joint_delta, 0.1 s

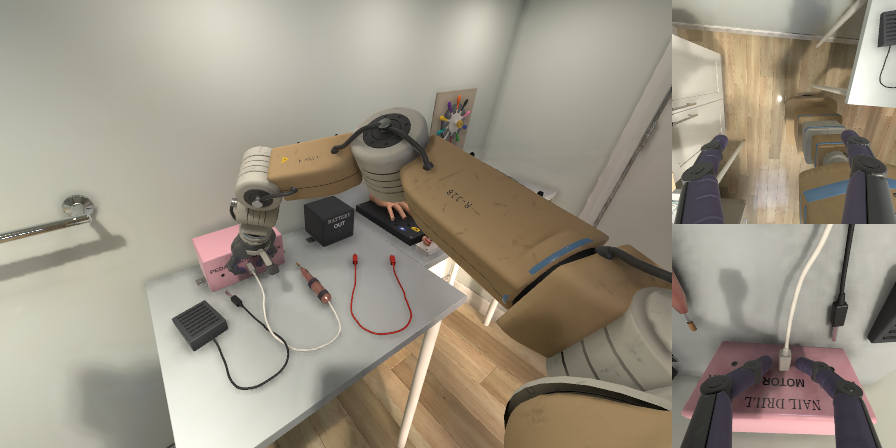R joints 109 19 -124 67 -53 1 58, 620 -260 50, 47 -4 -88, 8 100 0, 25, tips 0 -21 146, 0 21 146. L joints 165 12 -140 87 -80 69 -133, 359 254 333, 0 0 -100, 0 -100 0, 126, tips 0 75 146, 0 -74 147. Torso joints 400. Base. Head -42 32. Camera 99 -60 491, 63 -57 -53, -67 -74 0

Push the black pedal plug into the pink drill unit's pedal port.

R512506505516489498506501t500500500i500501500 B500500500 E501500
